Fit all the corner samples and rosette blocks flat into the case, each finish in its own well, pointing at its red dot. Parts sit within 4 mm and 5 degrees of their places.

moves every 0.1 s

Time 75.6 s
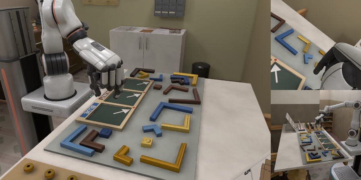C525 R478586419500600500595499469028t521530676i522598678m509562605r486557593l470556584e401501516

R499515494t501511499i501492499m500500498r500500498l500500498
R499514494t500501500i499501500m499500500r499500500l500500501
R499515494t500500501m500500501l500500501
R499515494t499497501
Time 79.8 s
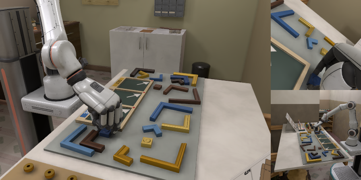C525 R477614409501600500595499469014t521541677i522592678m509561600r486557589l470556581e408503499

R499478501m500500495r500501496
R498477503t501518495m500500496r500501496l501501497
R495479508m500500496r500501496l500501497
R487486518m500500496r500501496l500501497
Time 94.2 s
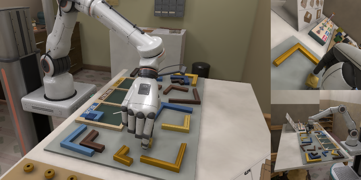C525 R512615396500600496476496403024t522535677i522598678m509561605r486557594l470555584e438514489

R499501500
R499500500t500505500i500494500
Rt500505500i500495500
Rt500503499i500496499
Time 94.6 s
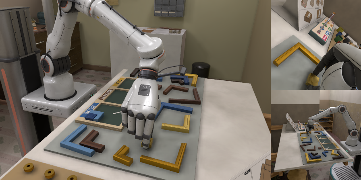C525 R512615395500600496476496403016t521540677i522592679m509561605r486557594l470555584e438514488

Rt501510497i501490497m500500497r500500497l500501497
Rt501516495i502484495m500499495r500500496l501500496
R499497501t501517495r500500496l501500496
R499494501t501517495i502484495m500500495r500500496l501501496
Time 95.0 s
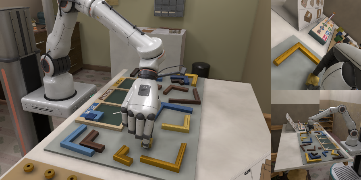C525 R512615395500600496476496403013t522541676i522590678m509561602r486557590l470556581e438514489

R499486500m500500495r500500496l501501496
R499479501r500501496
R499475504500501500500m500500496r500501496l500500497
R497475509500503500500m500500496r499501496l500500497
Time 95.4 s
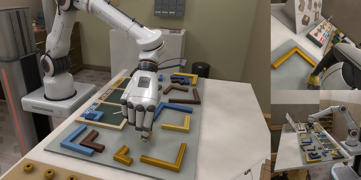C525 R512607396500600496475496403013t521541676i522590678m509561596r486558585l470557577e436512490

R494480521500509500500
R491486536500515500500m500501496r499501497l500501498
R488493549500521501500
R485498557500525501500
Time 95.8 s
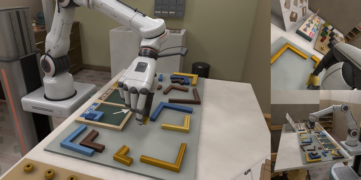C525 R509601408500600496459496409013t521541676i521590678m509562592r486558582l469558574e433509496

R484500561501526501500m500502498r500502498l500501499
R483500563502527501500
R484500562502527501500
R484501563502527502500
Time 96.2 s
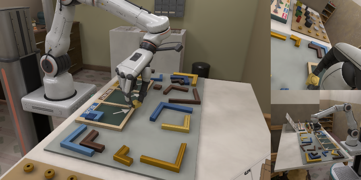C525 R502601437499600496424497435015t521541676i521590678m509564589r486560580l469559573e433508503

R483500564502527502500
R483500562502527501500
R483500562502528501500
R483501563503528501500
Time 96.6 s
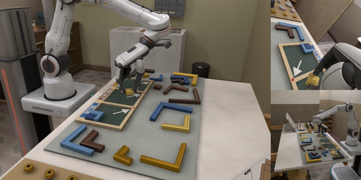C525 R495601465498600497404497472015t521541676i521590678m509564589r486560580l469559573e431507508

R484501562503527501500
R483500562502527500500
R484501559502526500500
R485502554502523500500
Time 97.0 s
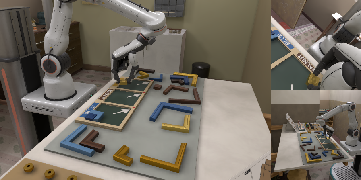C525 R488601492498600499401498511015t521541676i521590678m509564589r486560580l469559573e427505511

R488506541503518501500
R491509527503512501500
R495511513502507500500
R498511504
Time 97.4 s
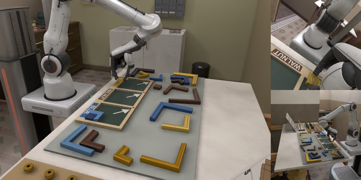C525 R484605505497600500405497530015t521541676i521590678m509564589r486560580l469559573e424504513

R499507500
R499504500
R499501500
hold
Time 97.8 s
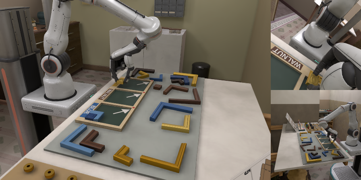C525 R484607506497600501405497531015t521541676i521590678m509564589r486560580l469559573e425504513

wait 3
R499500499
hold
hold
R499499499
hold
R499500499
R500504499501500501500
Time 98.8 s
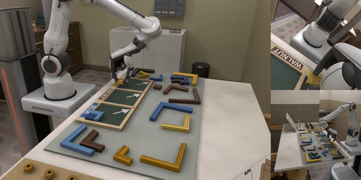C525 R484607505497600501405497531015t521541676i521590678m509564589r486560580l469559573e425504513

R501508499502500503500
R502510499502500503500
R501510499502500502500
R500507499
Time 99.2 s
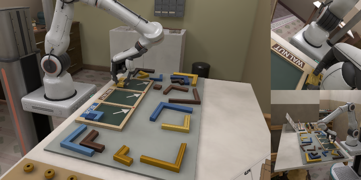C525 R485611505493600504405492531015t521541676i521590678m509564589r486560580l469559573e430506511

R499504499
R498501499
R497500499t500512497i502487496r500501499
R496499498t500504499i501496499
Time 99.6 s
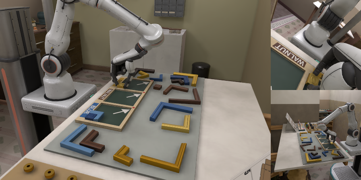C525 R485613505493600504405492530015t521541676i522590678m509564589r486560580l469559573e430506511

Rt500499500i500501500r500499500
R498500499500500501500t500499500i500501500r500499500
R499500499500500502500t501499500i500502500
Rt500498500i500502500
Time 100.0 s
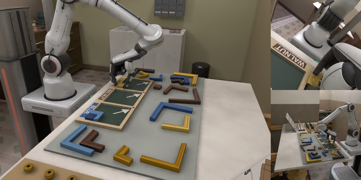C525 R484613504492600504405491530018t521539676i522592678m509564589r486560580l469559573e431506511

Rt501497500i500503500
Rt500498500m500500501r500500501l500500501
Ri500502500m500499507r500499502l501497504
Rt500499500i500502500m500499508r500498509l501497508
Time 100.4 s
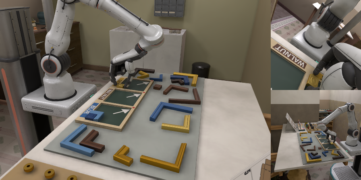C525 R484613504491600504405490531022t521537676i522596678m509564591r486559581l469558574e431506511

R499498500m500497510r500498507l500499505
R499495500m500501506l501500503
R500488500m499502505r500500503l501500502
R500482500t500496500i500503500m500500503
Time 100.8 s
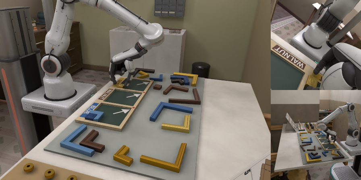C525 R484610505491600504405491531023t521536676i522597678m509563601r486557588l470556580e430506511

R502479501t500490500i500509500m500499504r500500503l500500502
R506479504500499500500t500486500i500514500m500500502r500500503l500500503
R515484510500498500500t500483500i500517500m500500502r500500503
R526490516500497499500t500487500r500500503
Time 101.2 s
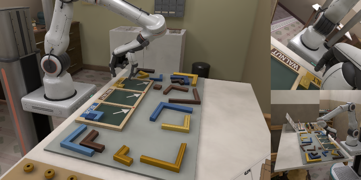C525 R487602507492600505405491529044t521522676i522612678m509563604r486557592l469556584e430506512

R537495523499495498500i500507500m500499501l501500501
R543499528499494498500
R546503530499494498500
R546506529500494497500
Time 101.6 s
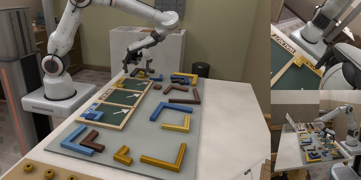C525 R506601518493600502403493521055t521514676i522619678m509562605r486557594l470556584e444512516

R546509529500494496500
R545511528500495496500
R539512525500495496500
R530510520500496496500
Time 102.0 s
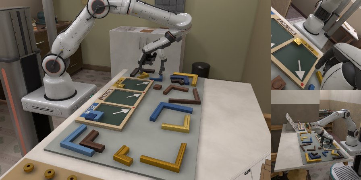C525 R523605529495600501401495514055t521514676i522619678m509562605r486557594l470556584e460524521

R519506512501497497500
R510502505
R503500501
hold
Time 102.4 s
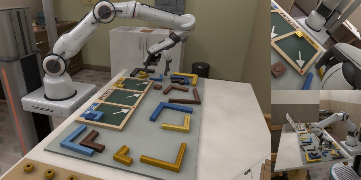C525 R531608534498600501401498511055t521514676i522619678m509562605r486557594l470556584e465528523

R499499499500500499500
hold
R499500499
R499504499
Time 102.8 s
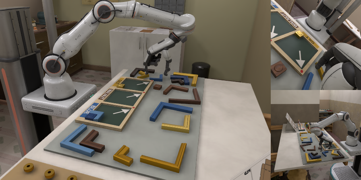C525 R531608534498600501401498511055t521514676i522619678m509562605r486557594l470556584e464528523

R499509498500499500500
R499512498
R499512499
R499509499
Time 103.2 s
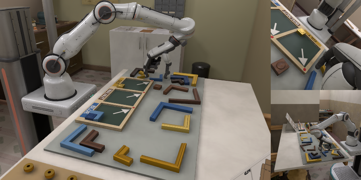C525 R531613534498600501401498510055t521514676i522619678m509562605r486557594l470556584e465529524

R499506500500500499500t500506500i500497500
R499504499t500508500i500495500
R499502499
R499500499t500504500i500495500
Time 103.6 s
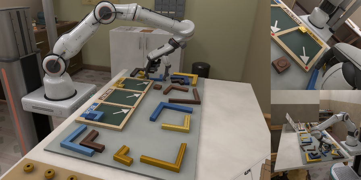C525 R531615534499600501400499510046t521521676i522615678m509562605r486557594l470556584e465529524

Rt500503500i500495500
Rt500501500i500497500
Rt501509499i501492499m500500497r499500497l500500498
Rt501516498i501485498m500499495r500500496l500500496
R499497500t501518498i501483498r500500496l501500496
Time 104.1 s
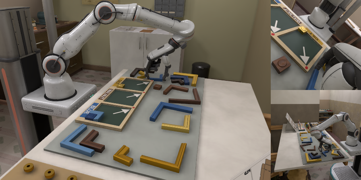C525 R531615534499600501400499510043t522522676i522612678m509562602r486557592l470556582e465529524

R499493500t501520498i501482498m500500495r500500496l501501496
R499484499m500500495r500500496l501501496
R498476499r500500496
R497472496500499500500t501517498m500500496r500501496l500501497
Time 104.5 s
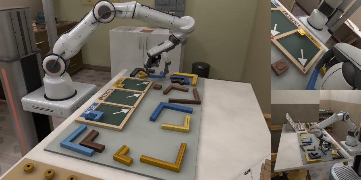C525 R531611534499600501400499510042t521524677i521612678m509561597r486557587l470557578e464528523

R495473492499497500500t501515498i502484498m500500496r500501496l500501497
R488480480499492500500t500514498i501485498m500500496r499501496l500501497
R480489467500487501500t500513499i501486499m500501496r499501496l500501497
R473495454500483501500
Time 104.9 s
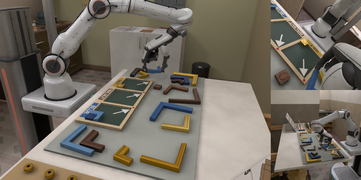C525 R527601526499600501400499498042t521523677i521612678m509561591r486558582l469558574e458522521

R468498445499479501500t501513498i501487499m500502498r500502498l500501498
R466499443499478501500t501512498
R465500442499478501500i501488499r500502499
R465500442499478501500m500501499r499502499
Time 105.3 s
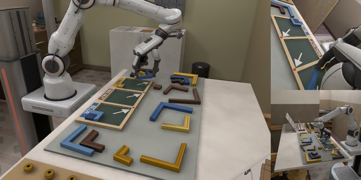C525 R513600501500600501406500466044t521523676i521612678m509563589r486560580l469559572e442511516

R465499441498477501500t501514499i501487499
R465499441498477501500t501514498i502486498
R465499441498478501500
R465499442498478501500
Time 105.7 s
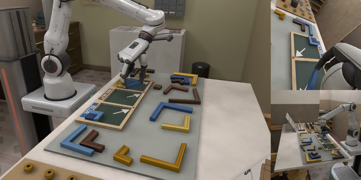C525 R498600476500600501423500436044t521523676i522612678m509564589r485561579l469559572e423504513

R466499442498477501500
R466500442498477501500t501516498i501486498
R466500443498478500500i501485498
R467501446498479500500
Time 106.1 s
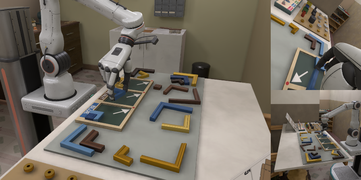C525 R484601450500600500449500414044t521523676i522611678m509564589r485561579l469559572e405501514

R470502451498481500500
R477506462497486500500
R485510475497491499500
R492512488498495500500
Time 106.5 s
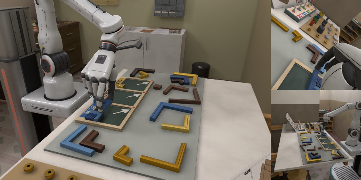C525 R474603433500600500470500405044t521523676i522611678m509564589r485561579l469559572e398501518

R497511496
R500508499
R500505500
hold
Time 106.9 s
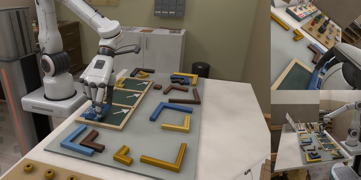C525 R473607432500600499471499404044t521523676i522611678m509564589r485561579l469559572e399501517

hold
hold
R500504500499500500500
R499508501498501500500
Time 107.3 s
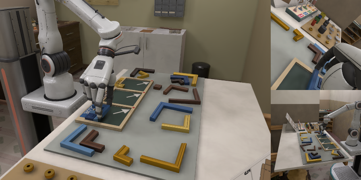C525 R473608432500600498471498404044t521523676i522611678m509564589r485561579l469559572e399501517

R499511501498501500500
R500510501
R500507500499500500500
R499504500
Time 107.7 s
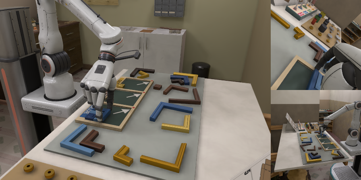C525 R473612432500600495470496405044t521523676i522611678m509564589r485561579l469559572e401501516

R498502499
R498501499t501512499i500489499
R497500499t500504500i500496500
R497499499t500499500i500501500
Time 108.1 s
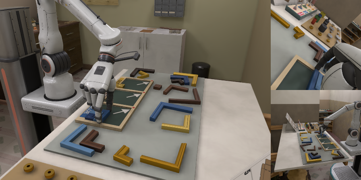C525 R472613432500600495470495405045t521522677i521612678m509564589r485561579l469559572e400501516

Rt500499500
R499500500499500500500t499499500i500502500
Rt499499500i500503500
Rt499495500i500505500m500499503r500499502l500499502
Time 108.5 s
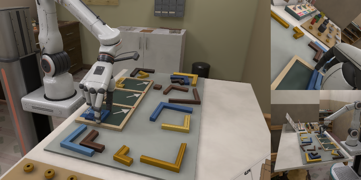C525 R472613432500600494470495405048t521520677i522614678m509564589r485561579l469559572e400501516

Rt500495500m500499508
Rt501497500i500502500m500499508r500497508l500499506
Rm500500509r500498506l501497509
R499498500m500500508r501496506
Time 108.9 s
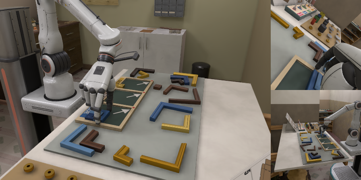C525 R472613432500600494470495405053t521515677i522617678m509563598r486558586l469557578e400501516

R499495500m500499507r501498505l501500504
R500488500l501500503
R500481499t500503500i500497500m500499502r499501505
R501477497500501500500t500505500i500495500r499501503l501499502
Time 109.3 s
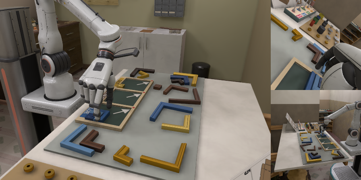C525 R472609432500600494470495405053t521515677i522617678m509562605r487556591l470556583e398501518

R502478493t500505500i500495500
R507483483501502500500t500504500i500495500
R511490471501504500500t500501500i500499500
R515496460501505500500t500507500i500493500m500500498r500501498l500500498
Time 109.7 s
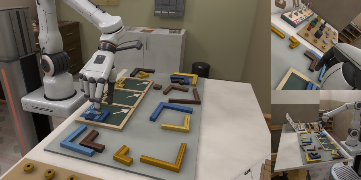C525 R475600424500600495467496406044t522521677i522611678m509561605r486557593l470556585e402501515

R518500455501506500500t499500500i499500500m500501500r500501500l501500500
R519503452501506500500t500507499i500493499m500500499r500501499l500500499
R519506451500506500500t500499500i500502500m500500501r500500501l500500501
R519509450500507499500m500500501r500500501
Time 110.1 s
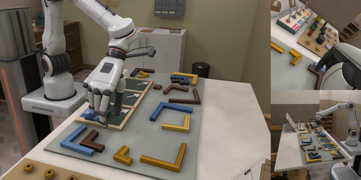C525 R483601403499600499458498409037t521526676i521606677m509562604r486557593l470556584e419504500

R518512452500506499500
R516513458500505499500
R513511466499505499500
R508506479
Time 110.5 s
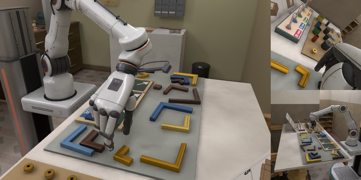C525 R490606386499600501451500413041t521524677i521610678m509562605r486557594l469556585e432513485

R503502491499501499500
R500500498
R500499500
hold
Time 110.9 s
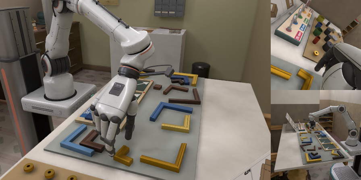C525 R491608382500600501450500414041t521523677i521610678m509562605r486557594l469556585e433514483

hold
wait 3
R499499502
hold
hold
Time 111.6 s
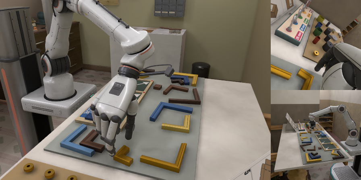C525 R491608382500600500450500414041t521523677i521610678m509562605r486557594l469556585e433514484

hold
R499503501
R499508501
R499512501499500499500
R499512501
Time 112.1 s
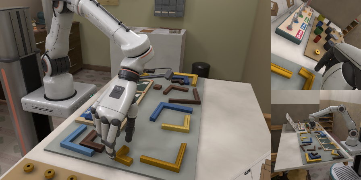C525 R491611382501600499450500414041t521523677i521610678m509562605r486557594l469556585e434514483

R499509501
R500506500t500504500i500498500
R499504501t500506500i500495500
R499502501t500506500
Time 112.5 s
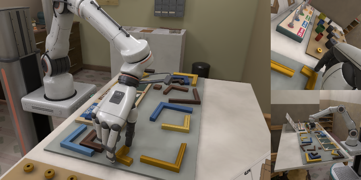C525 R491615382501600499450500414037t521526677i521608678m509562605r486557594l469556585e434515483

Rt500505500i500496500
Rt500504500i500496500
Rt500502500i500498500
Rt501509499i501491499m500500497r500500497l501500498
Rt501515497i501485497m500499495r500500496l501501496
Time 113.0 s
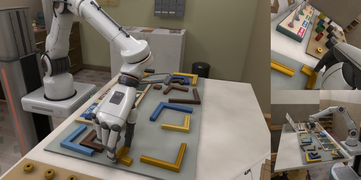C525 R491615382501600499450500414032t521530677i522604678m509562605r486557593l470556584e434515482

R499497501t502518496i502482496r500500496
R499494501t501519496i502481496m500500495r500500496l501501496
R499485500m500500495r500500496l501501497
R499477501r500501496l501501497
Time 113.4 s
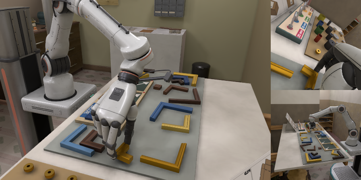C525 R491611382501600499450500414030t522531677i522603678m509561597r486557587l470557578e434514483

R499473503500499500500m500500496r500501496l500501497
R500473507500496500500m500500496r500501496l500501497
R500480515500488500500
R499488525500481500500m500501496r499501496l500501497
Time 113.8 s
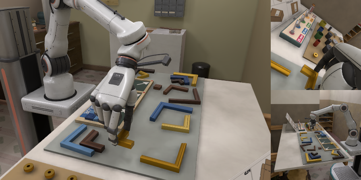C525 R492601387501600499461500408030t521531677i522603678m509561593r486558583l470558575e429510488

R499494535500474500500
R499497541501469500500
R499499543501467500500m500502498r500502499l500500499
R500500543500467499500
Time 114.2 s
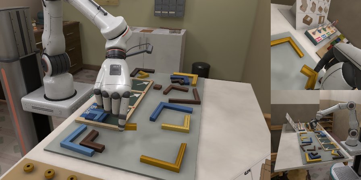C525 R491600402500600499501499400031t521531677i522603678m509563590r486559580l469559573e415503503

R500499544501467499500
R499499543501468500500
R499499538501471499500
R500500533502474499500
